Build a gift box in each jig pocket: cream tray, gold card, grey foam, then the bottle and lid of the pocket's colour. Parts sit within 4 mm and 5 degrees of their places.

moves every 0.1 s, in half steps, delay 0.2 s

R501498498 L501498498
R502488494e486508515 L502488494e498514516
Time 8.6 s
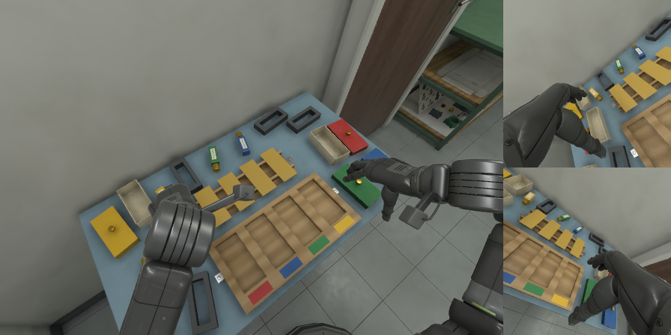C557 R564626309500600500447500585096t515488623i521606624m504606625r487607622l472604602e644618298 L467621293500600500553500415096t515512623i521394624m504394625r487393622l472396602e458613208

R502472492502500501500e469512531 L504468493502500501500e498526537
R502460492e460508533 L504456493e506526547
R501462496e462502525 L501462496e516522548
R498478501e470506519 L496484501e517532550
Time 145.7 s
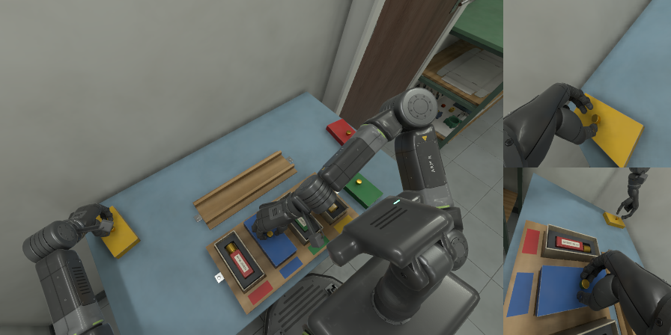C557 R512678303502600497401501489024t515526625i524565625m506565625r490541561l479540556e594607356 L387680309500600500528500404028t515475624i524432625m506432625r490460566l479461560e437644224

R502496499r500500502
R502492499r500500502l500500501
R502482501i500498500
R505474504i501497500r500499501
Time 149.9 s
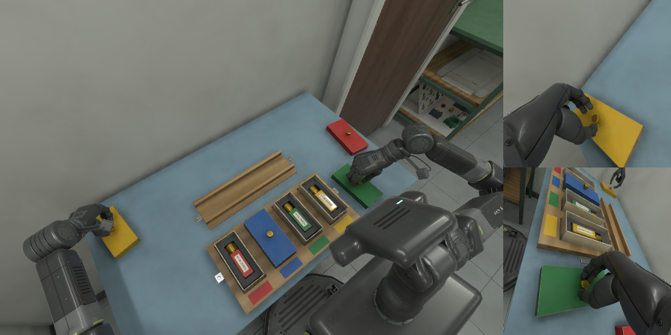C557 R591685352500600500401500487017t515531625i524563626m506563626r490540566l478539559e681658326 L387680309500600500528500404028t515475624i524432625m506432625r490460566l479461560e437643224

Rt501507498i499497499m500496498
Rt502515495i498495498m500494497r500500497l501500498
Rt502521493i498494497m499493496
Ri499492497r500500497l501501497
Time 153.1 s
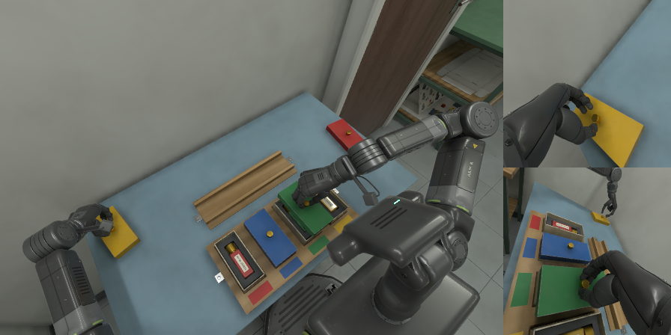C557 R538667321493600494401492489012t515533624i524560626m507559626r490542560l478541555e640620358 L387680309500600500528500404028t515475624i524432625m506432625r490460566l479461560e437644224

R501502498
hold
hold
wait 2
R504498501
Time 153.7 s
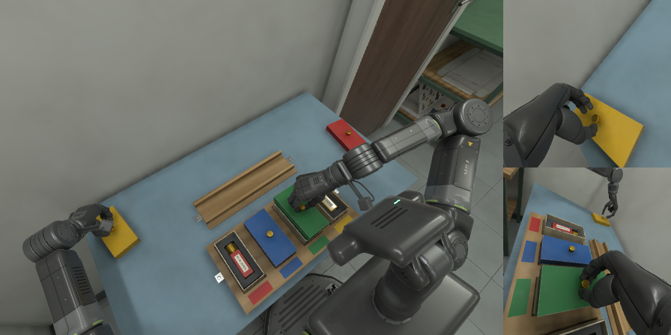C557 R536668320492599494401491489012t515533624i524560626m507559626r490542560l478541555e635619359 L387680309500600500528500404028t515475624i524432625m506432625r490460566l479461560e437644224

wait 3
R502500501 L504500499
R502504501499500504500 L504504499
R504506501 L504506499
R504504499499500504500 L504508499
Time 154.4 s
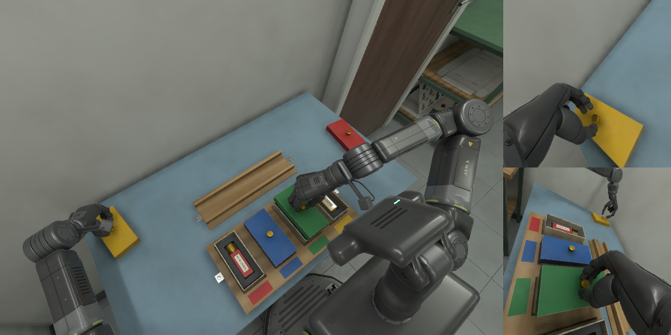C557 R536668320492599494401491489012t515533624i524560626m507559626r490542560l478541555e636619359 L387680309500600500528500404028t515475624i524432625m506432625r490460566l479461560e437644224

R504502499499500504500 L504508499
R504504499 L502508499
R504504501498500501500 L502508499
R502504501499500504500t501505499i500497499r500499500 L502508499t500497500i500504500m500503500
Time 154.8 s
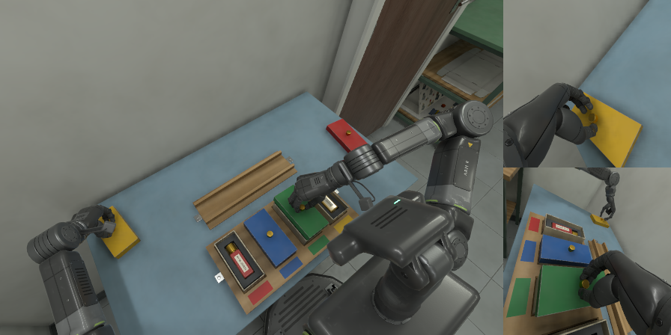C557 R536669321489599493401488489012t515533624i524560626m507559626r490542560l478541555e637621359 L388682309500600500528500404028t515475624i524432625m506432625r490460566l479461560e437645223

R502506501 L502506501t500496500i500505500m500504500
R502508499 L502506501t500496500i500505500m500504500
R501508498 Lt500496500i500505500m500504500
R497506495 L502500499t500496500i500505500m500504500
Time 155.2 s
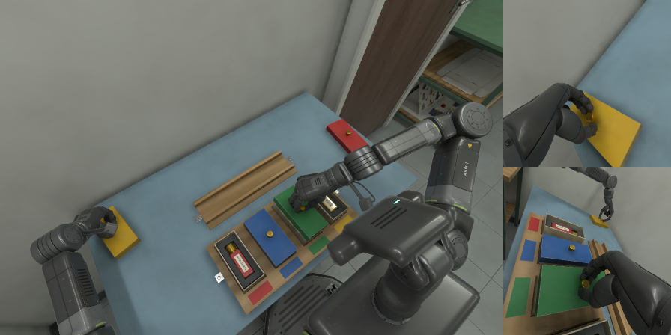C557 R536671321487599493401486489012t515532624i524560626m507559626r490541560l478541555e638622359 L388684309500600500528500404023t515472624i524435625m506434625r490460566l479461560e437646223

R493504494501500498500 Li500505500m500504500
R493504494504500493500 Lt500496500i500506500m500504500
R495508495510500488500 Lt500501500i499500500m500505500
R497510495510500488500 Lt500498499i499502499m500501500
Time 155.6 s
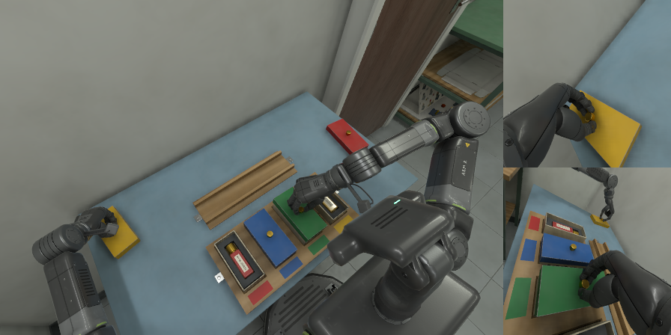C557 R535672320488599493401487489012t515532625i524560626m507559626r490541560l478541555e636622360 L388685309500600500528500404014t515469624i524440626m506439625r490460566l479461560e437646223

R499510498e482482499 Lt500494498i499503498r500500498l500500498
R502510501503500497500e490490499 Li500503499r500500497
R502510499 Lm500501499r500500497l500500497
R502512499 Lt501495499r500500497
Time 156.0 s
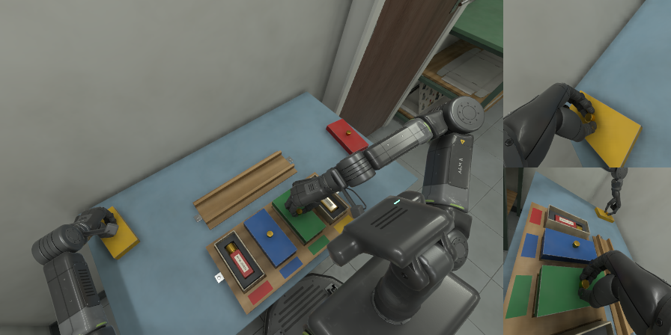C557 R534675320495600498401495489012t515532625i524560626m507559626r490541560l478541555e630618360 L388685309500600500528500404013t515469624i524442625m506441625r490460566l479461559e437646223

R502510499 Lr500499498l501499498
R502510501
R502510501
R502512499
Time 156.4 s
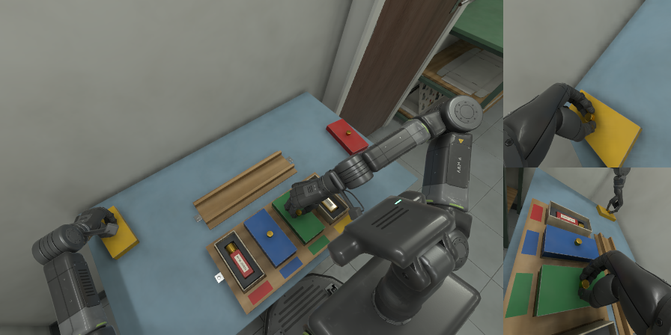C557 R535677319496600499401496489012t515532625i524560626m507559626r490541560l478541555e629618360 L388685309500600500528500404013t515468624i524442625m506440625r490460562l479460556e437646223

R504514499
R502498501
hold
hold
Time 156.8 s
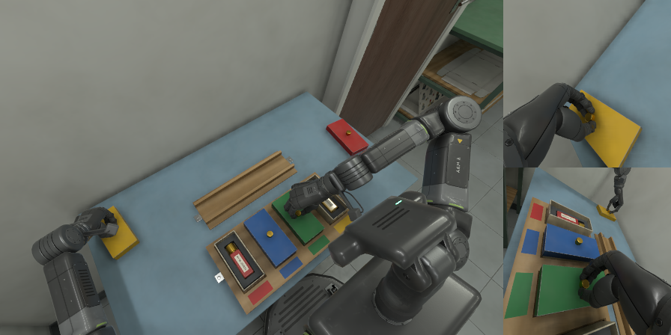C557 R534678319496600499401496489012t515533624i524560626m507559626r490541560l478541555e629618361 L388685309500600500528500404013t515468624i524441626m506440625r490459561l479460556e437646223

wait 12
Rt500506499
hold
hold
hold
hold
hold
hold
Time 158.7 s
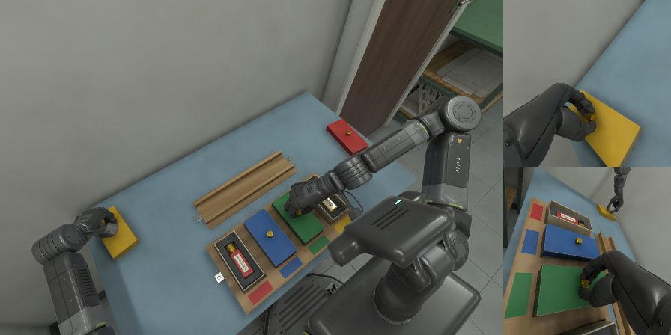C557 R534678320496600499401496489012t515533625i524560626m507559626r490541560l478541555e629618361 L388685309500600500528500404013t515468624i524441626m506440625r490459561l479460556e437646223

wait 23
Lt502495499m500502499r500500499l500500499
hold
R504500499t499505498i499498499m500498499 L502494499
Rt500502500i500499500m500499500 L502484499
R504498499t500499500i500501500m500501500 L502470499
R504496499t500498500i500501500m500501500 L506444502
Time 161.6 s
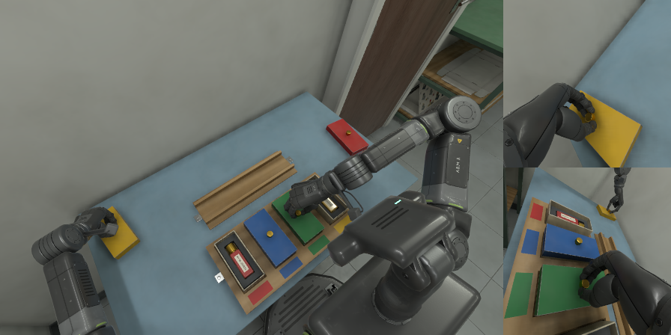C557 R534678320496600499401496489012t515533624i524561626m507560626r490541560l478541555e629618361 L388685309500600500528500404013t516468624i524441626m506441625r490459561l479460555e437646223

R504492501t500497500i500502500m500502500 L512422501
R504482501t500497500i500502500m500502500 L532410505
R507470506t500495500i500505499m500506499r500500501l500500501 L554414507500502500500
R519458522r500500502l500500502 L580436510e503476480
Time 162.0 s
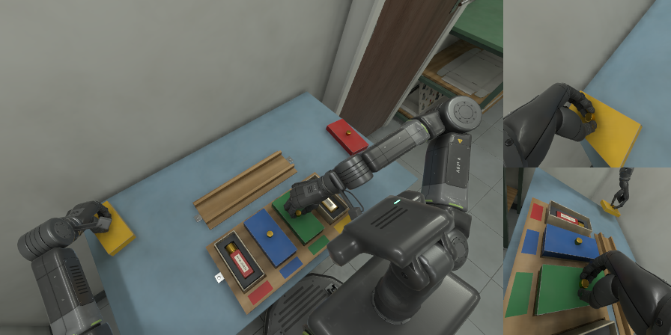C557 R535677320496600499401496489017t515531625i525563626m507562626r490541560l478541555e629618361 L389673309500600500528500404013t516468624i524441626m506441625r490459561l479460555e437642224

R532454542500498500500t500499500i499501500m500502500 L600462513501502498500e501486473
R548466567t500498500i499502500m500502500r500500502l500500502e573536485 L610484514501504498500e499494473
R560484585501496498500r500500502e580548481 L612496514501504498500e501500480
R566490593501496498500r500500502e577550478 L614494517503504497500e501496488
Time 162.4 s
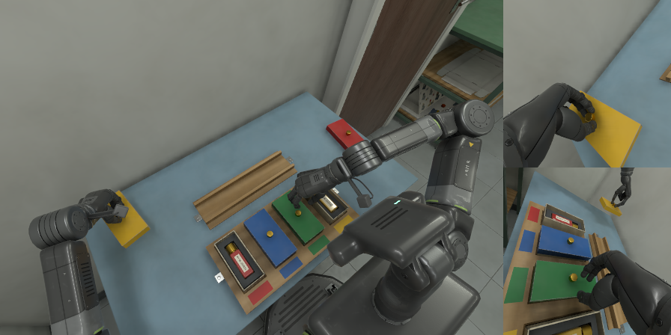C557 R539669326496600499401496488024t515527625i524566625m507567626r490541562l478541557e637619359 L406662312500600500526500404013t516468624i524441626m506441625r490459561l479460555e438637220

R568498591501496498500r500500502l500500501e565550476 L614500515
R566498593501496498500 L612498514501504498500
R565500595501496498500r500499502l501499502 L612500514501504498500t500495499
R564500592502496499500 L610498514503504497500
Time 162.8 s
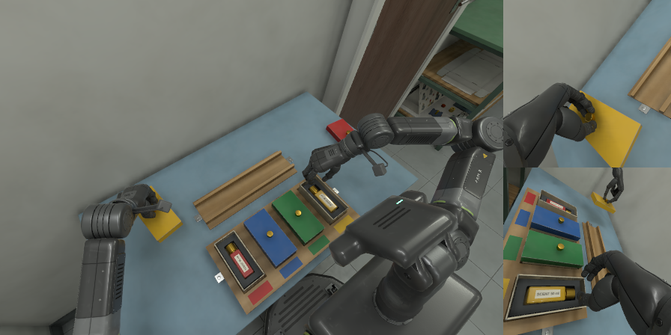C557 R552667346497600498401497486028t515525625i524568625m507568625r490541565l478540558e653630354 L430661315502600501524501403013t516468624i524441626m506441625r490459561l479460555e438637216

R566498593502496499500l501499501 L612498514
R566498591501496498500 L610498514501502498500e503482534
R564498592501496498500 L610498514501504498500e504480538
R564498592503496497500 L612496514e506476545
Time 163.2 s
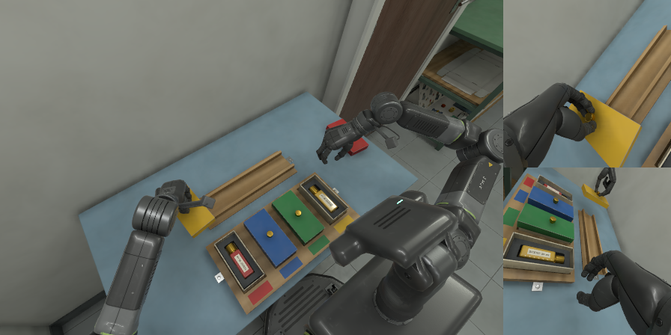C557 R566668366497600499401497483028t515525625i524568625m507568625r490540566l479539560e661637350 L454661319503600503522502402013t515468624i524441626m506441625r490459561l479460555e438636220

R564498592503496497500e496496501 L612496514502504499500
R566498591502496499500e492492506 L612498514502504499500
R564498590502496499500e484490512 L613498512501504496500
R560508585501496498500e479494517 L611498512501504496500
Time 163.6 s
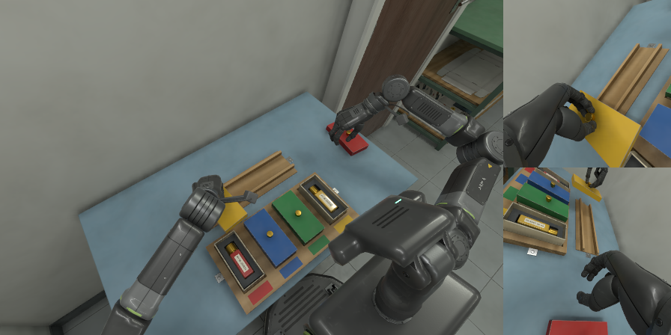C557 R579668386499600499402498480028t515525625i524568625m507568625r490540566l479539560e662639349 L477661323503600504519503402013t515468624i524441626m506441625r490459561l479460555e440630229

R553518579501496498500e476496518 L610498514
R538536556e482502514 L608498513502502499500
R525548536502498499500e490506508 L611498512502504499500
R512546516 L609498511501504496500
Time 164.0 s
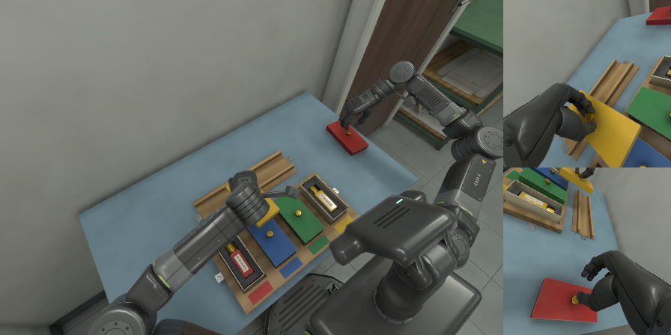C557 R591671404499600499403499477028t515525625i524568625m507568625r490540566l479539560e658638352 L501661327505600504517503402013t515468624i524441626m506441625r490459561l479460555e444625244

R503530503502500499500 L609498511501504496500
R501514498 L611498512
L608498513502504499500
L606498513
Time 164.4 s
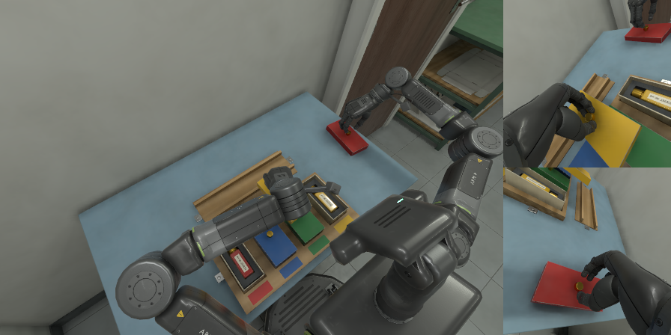C557 R594680408500600500403500477028t515525625i524568625m507568625r490540566l479539560e658639353 L525662330507600505514504401013t515468624i524441626m506441625r490459561l479460555e454619261

L601504511502502499500e580478564
L589512510502502499500
L575522506
R499498498 L547526503501502498500
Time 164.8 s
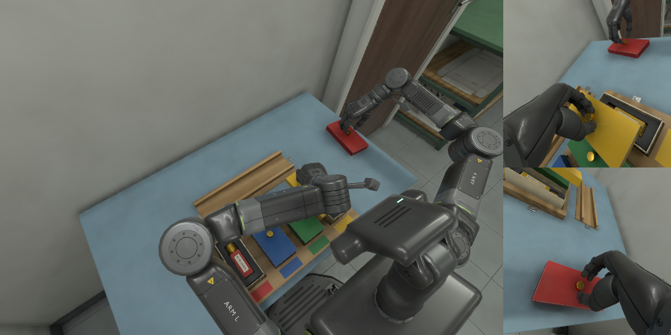C557 R594680408500600500403500477028t515525625i524568625m507568625r490540566l479539560e658640353 L547662334507600506513505401013t515468624i524441626m506441625r490459561l479460555e470614277

L521524500
L504512499
hold
L499498498
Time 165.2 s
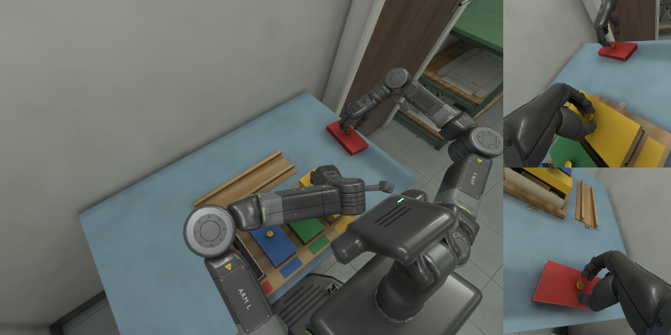C557 R594680408500600500403500477028t515525625i524568625m507568625r490540566l479539560e658640353 L556668335508600506512505401013t515468624i524441626m506441625r490459561l479460555e478615284

hold
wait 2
R499496496
R498496493 L495498495
hold
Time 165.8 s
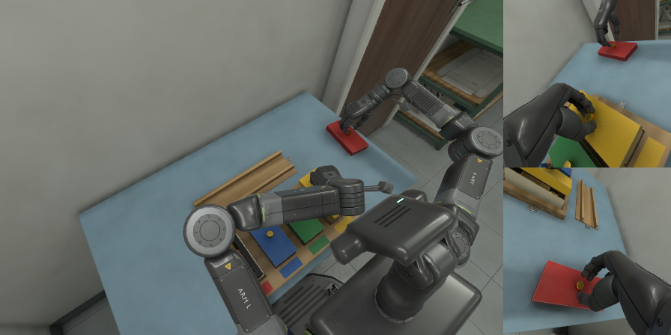C557 R594680408500600500403500477028t515525625i524568625m507568625r490540566l479539560e658640353 L556668335508600506512505401013t515468624i524441626m506441625r490459561l479460555e478615284

hold
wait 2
R499500498 L501500498501500498500
R498506499 L501502498
R498508499 L501504498499500498500
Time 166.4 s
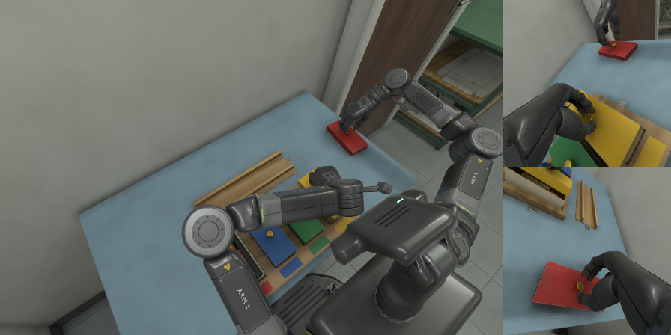C557 R594680408500600500403500477028t515525625i524568625m507568625r490540566l479539560e658640353 L555668335508599506512505401013t515468624i524441626m506441625r490459561l479460555e478615284

R499508498 L501502498499498498500
R499508498 L499502498
R501510498 L499500498501500498500
R501508498t500503500i500499500m499497500 L501502498501500498500
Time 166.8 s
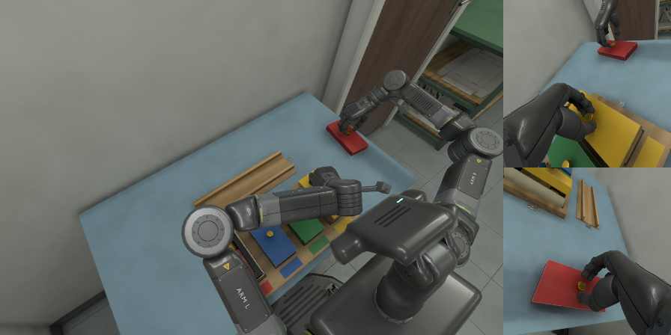C557 R593682408500600500403500477028t515525625i524568625m507568625r490540566l479539560e658640353 L556669335510599505512504401013t515468624i524441626m506441625r490459561l479460555e477617284

R499506496t500506500i500496500m499494500 L501504498
R499506496 L501508498t499495499
R501504498t500505500i500496500m500494500 L501508498
Rt500505500i500496500m500495500 L504506499
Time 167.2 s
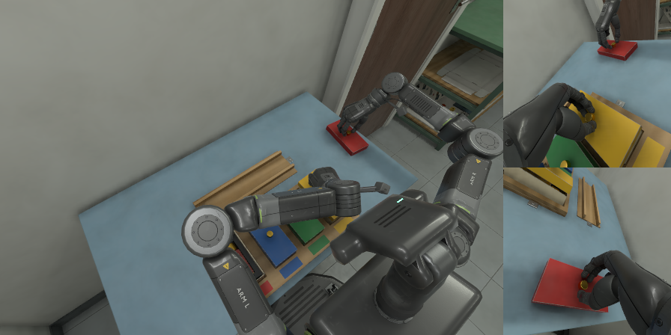C557 R593685408500600500403500477021t515529625i524566625m506564626r490540566l479539560e658641353 L556670335511599506513504401013t515468624i524441626m506441625r490459561l479460555e477617284

R499498498t500505500i500496500m500495500 L506504502
Rt500500499i500496500m500499499 L507504504496500505500
Rt500502499i500499500m500498499 L507506504493500511500
Rt500507498m500497498r500500498l500500499 L506510502492500512500
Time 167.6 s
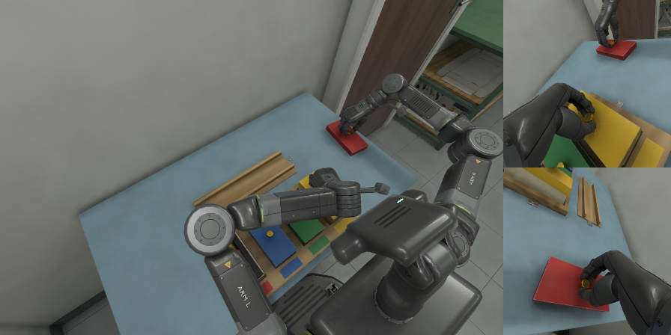C557 R594685408500600500403500477013t515532625i524562625m506560626r490540566l479539560e658641353 L557672336510599505513504401012t514468624i524442626m506441625r490459561l479460555e478618285

Rm500497499r500500497l500500497 L501512498493500509500
Ri500499499 L497510497496500505500
Rr500500497l500500497 L497510497
Rl500501498 L499510498t501495499m500501500
